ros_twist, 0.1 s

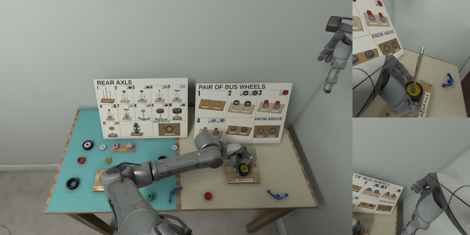R 605 47 554, 0 0 -100, 100 0 0, 104, tips 9 -10 133, 25 112 135, 7 113 135, -11 113 131. L 535 110 53, -26 -59 -76, -91 41 0, 40, tips 12 -11 134, 16 -88 136, 7 -46 75, -11 -45 66. Base. Camera 80 224 908, 55 25 -80, 40 -92 -1

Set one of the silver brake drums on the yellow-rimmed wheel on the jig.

right_twist: {linear: {x: 0.000, y: 0.000, z: 0.000}, angular: {x: 0.00, y: 0.00, z: 0.00}}
right_gripper: {position: 0.104}
right_thumb: {thumb_x: 0.000, thumb_y: 0.000, thumb_z: 0.000}
right_index: {index_x: 0.000, index_y: 0.000, index_z: 0.000}
right_middle: {middle_x: 0.000, middle_y: 0.000, middle_z: 0.000}
right_ring: {ring_x: 0.000, ring_y: 0.000, ring_z: 0.000}
left_twist: {linear: {x: 0.028, y: 0.059, z: 0.040}, angular: {x: 0.00, y: 0.00, z: 0.00}}
left_gripper: {position: 0.038}
left_thumb: {thumb_x: 0.000, thumb_y: 0.000, thumb_z: 0.000}
left_index: {index_x: 0.000, index_y: 0.000, index_z: 0.000}
left_middle: {middle_x: 0.000, middle_y: 0.000, middle_z: 0.000}
left_ring: {ring_x: 0.000, ring_y: 0.003, ring_z: 0.014}
cmd_vel: {linear: {x: 0.000, y: 0.000}, angular: {z: 0.00}}
